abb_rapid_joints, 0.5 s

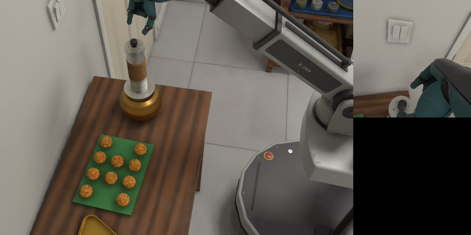R joints -4 125 143 -2 -83 40, 699 68 398, 19 37 -91, 88 -48 -2, 26, tips 16 16 122, 15 79 123, 7 34 80, -8 30 73, -18 31 65. Torso joints 498. Camera 366 928 1219, 14 -56 -81, -97 -24 0
MoveAbsJ [-3.8,125.1,142.7,-2.1,-82.6,40.3], vmax, fine, tool0;
g_MoveTo 26.0;
Set_thumb [15.9,15.6,122.0];
Set_index [14.9,79.1,123.2];
Set_middle [6.9,34.2,79.9];
Set_ring [-8.1,29.7,72.9];
Set_little [-17.9,30.8,65.5];
Set_torso [497.9];

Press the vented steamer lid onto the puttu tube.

MoveAbsJ [-3.8,126.9,141.3,-1.9,-84.6,40.2], vmax, fine, tool0;
g_MoveTo 57.6;
Set_thumb [14.8,-6.5,122.1];
Set_index [14.9,99.4,120.1];
Set_middle [6.2,36.8,86.8];
Set_ring [-8.4,30.8,77.0];
Set_little [-18.3,32.3,70.4];
